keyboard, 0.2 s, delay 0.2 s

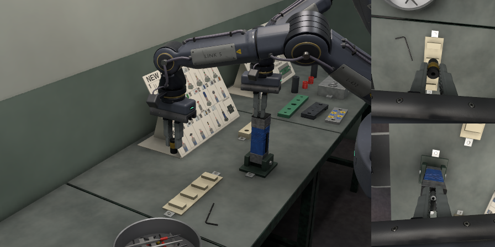R 214 522 1242, 0 100 -1, -94 0 34, 9. L -38 512 1030, 0 100 0, -83 0 55, 18. Base. Camera 721, -1 41 91, 100 2 0

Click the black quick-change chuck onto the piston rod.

R> w1 e21 x9 L> x6
